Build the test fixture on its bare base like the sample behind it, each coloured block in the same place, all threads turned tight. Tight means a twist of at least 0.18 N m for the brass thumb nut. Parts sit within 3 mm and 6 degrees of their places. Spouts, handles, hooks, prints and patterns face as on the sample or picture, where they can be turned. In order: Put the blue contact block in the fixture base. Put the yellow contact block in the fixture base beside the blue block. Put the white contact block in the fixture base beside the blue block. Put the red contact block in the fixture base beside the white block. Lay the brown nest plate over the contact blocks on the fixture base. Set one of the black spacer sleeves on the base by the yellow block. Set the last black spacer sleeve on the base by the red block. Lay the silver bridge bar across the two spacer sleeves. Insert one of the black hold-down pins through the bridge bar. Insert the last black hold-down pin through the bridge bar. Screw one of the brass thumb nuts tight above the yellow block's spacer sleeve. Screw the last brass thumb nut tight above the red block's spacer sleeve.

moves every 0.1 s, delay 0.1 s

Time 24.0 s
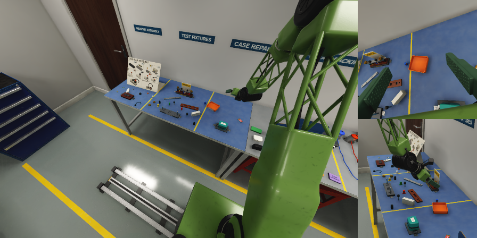C549 R609647447503562578592528474104e593503351

hold
B500500504
B500501513
B500503527
B500505540
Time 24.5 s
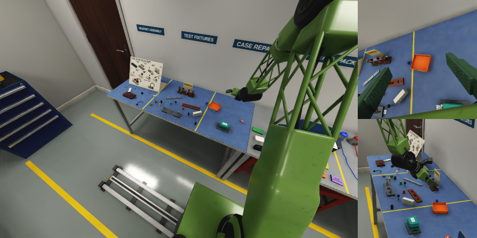C549 R609648447503562578592528474104e594503351

B500506552
B501507561
B501507568
B501508573
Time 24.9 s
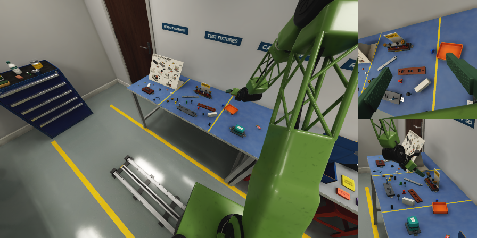C549 R609648447503562578593528474104e597503350

B502508576
B502508576
B502508573
B503507568
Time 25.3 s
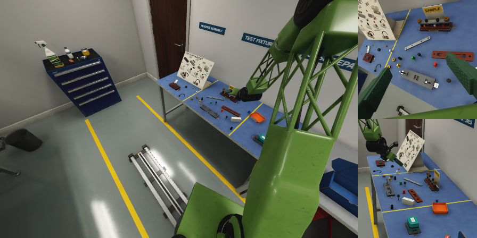C549 R609648447503563578593528474104e597503350

B503506560
B503505550
B502504539
B501502526
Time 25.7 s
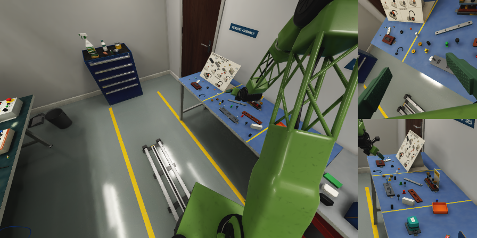C548 R609647447503563578593528474104e595503350

B501501513
hold
hold
hold
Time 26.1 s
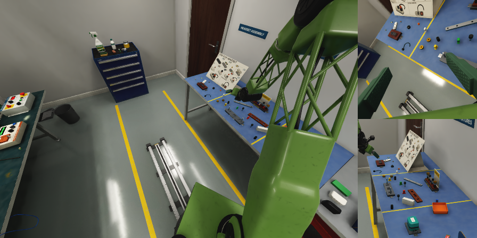C549 R609648447503563578593528474104e593503351

hold
hold
R513502498499502501460
R528505496497504503460
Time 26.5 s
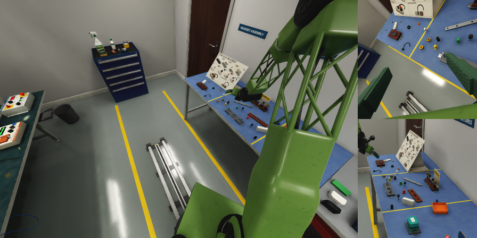C549 R609648447503563578592528474104e594503351

R541510494493507506460
R547515493489510508460
R552519491487512508460
R555522491487513507466
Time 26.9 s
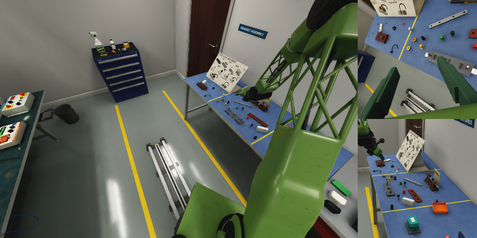C548 R627653444506572569586532460063e602505350

R554523491487514505500
R553524491486515502500
R551524491487515500500
R547523492489515498500
